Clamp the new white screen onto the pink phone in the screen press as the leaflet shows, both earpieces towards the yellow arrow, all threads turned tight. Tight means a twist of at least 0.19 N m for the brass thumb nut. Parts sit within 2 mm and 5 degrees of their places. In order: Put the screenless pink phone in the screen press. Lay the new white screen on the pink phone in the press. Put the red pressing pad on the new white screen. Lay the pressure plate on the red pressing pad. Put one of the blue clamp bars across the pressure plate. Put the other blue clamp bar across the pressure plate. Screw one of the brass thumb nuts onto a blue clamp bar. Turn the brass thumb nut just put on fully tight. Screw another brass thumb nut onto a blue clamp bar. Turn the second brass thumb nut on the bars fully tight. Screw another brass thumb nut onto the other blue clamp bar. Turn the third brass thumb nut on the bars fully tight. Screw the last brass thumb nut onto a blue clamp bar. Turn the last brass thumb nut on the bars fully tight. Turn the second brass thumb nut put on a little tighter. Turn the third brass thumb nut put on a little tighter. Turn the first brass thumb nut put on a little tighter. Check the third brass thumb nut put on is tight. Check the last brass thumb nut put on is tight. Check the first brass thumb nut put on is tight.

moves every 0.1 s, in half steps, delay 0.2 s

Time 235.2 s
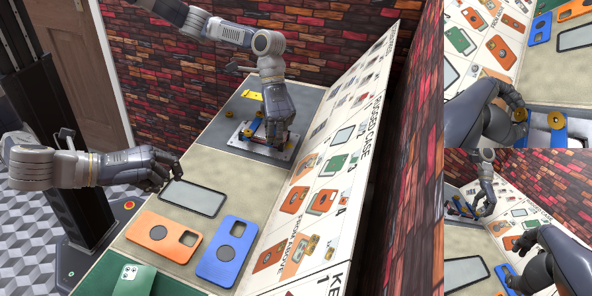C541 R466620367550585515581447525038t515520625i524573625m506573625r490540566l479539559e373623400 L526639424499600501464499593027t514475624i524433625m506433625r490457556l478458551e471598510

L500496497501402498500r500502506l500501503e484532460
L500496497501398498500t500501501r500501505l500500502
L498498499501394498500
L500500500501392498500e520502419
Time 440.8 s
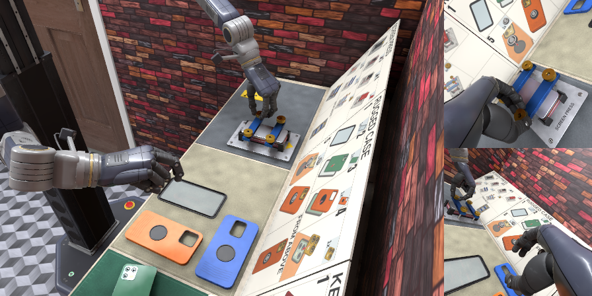C541 R466620366550585515581447525038t515520625i524573625m506573625r490540566l479539559e373622400 L522639451500600500435499576014t523468623i524440625m505439624r490459558l478459552e471564538

Lt491471487i497515494l500499499
Lt495477491i498512496m500513494r500499499
Lt496491497i499504498m500505498r500499500
Lt500501500i500499500m500499500r500500501l500501501
Lt500502500i500498500m501498500r500501501
Lt500503500i500497500m500497500
Lt499504500i500497500m500497500
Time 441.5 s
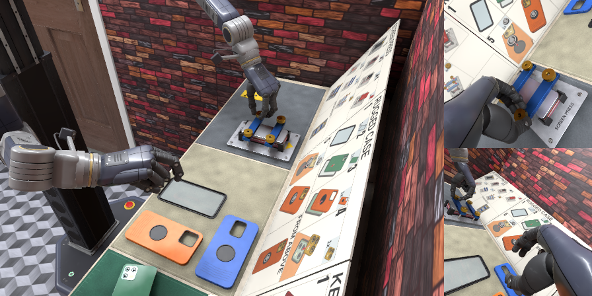C541 R466620367550585515581447525038t515520625i524573625m506573625r490540566l479539559e373622400 L522639452500600500435500576017t523469623i525438625m505437625r490458557l478459551e471564538

Lt496509500i500491500m500492500r500501502l500500502
Lt494508501i499492500m501492500l501502503
Lt494506501m501495500r500501506l501501505
hold
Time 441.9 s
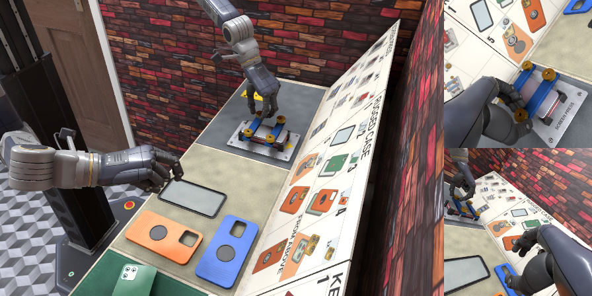C541 R466620367550585515581447525038t515520625i524573625m506573625r490540566l479539559e373622400 L522639452500600500435500576029t521475624i525432625m505431625r490459558l478459553e471564538

Lt498500500m501500500l500500503
Lr500500502
Lt499500500r500500502l500500502
Lt499500500
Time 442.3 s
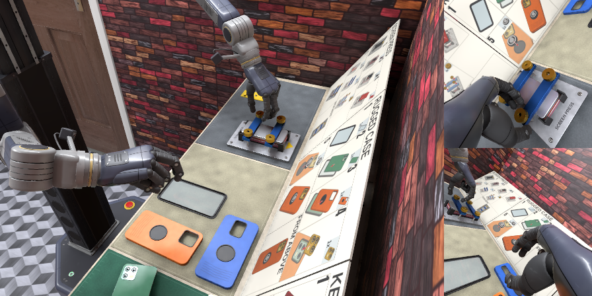C541 R466620367550585515581447525038t515520625i524573625m506573625r490540566l479539559e373622400 L522639452500600500435500576036t516479624i524428625m506428625r491460565l478461558e471564538

Lr500500502
L498500499500498500500t499499500i500501500m500501500
L497500500500476500500t500496499
L499500502500450500500t500499500
L502498501500434500500t500497500m500501500
L502498501501420498500t500501500
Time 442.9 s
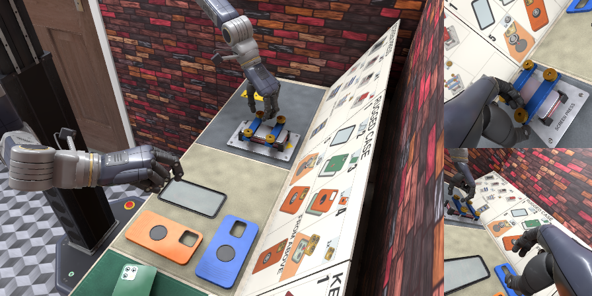C541 R466620367550585515581447525038t515520625i524573625m506573625r490540566l479539559e373622400 L522639452499600500426499568034t515477624i524429625m506428625r491460566l478460559e469569538

L500498500501408498500t500501500e504580449
L498496499501432498500
L498498499501472498500m500499500
L497500500
